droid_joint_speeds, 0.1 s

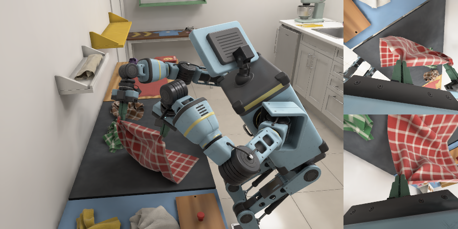R joints 142 -8 -99 24 127 -75 147, 700 66 1024, 20 50 -84, -91 41 3, 2. L joints 128 53 -56 100 -77 104 -79, 520 263 1049, 19 -32 -93, 71 -61 35, 2. Torso joints 295. Base. Camera 529 1168 1600, -4 -88 -46, -100 7 -4

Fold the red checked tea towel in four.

[-0.17, -0.02, 0.24, -0.07, -0.27, -0.03, -0.02, 1.00, -0.22, -0.01, 0.10, 0.03, -0.09, 0.00, -0.01, 1.00, 0.080, 0.000, 0.000, 0.00]
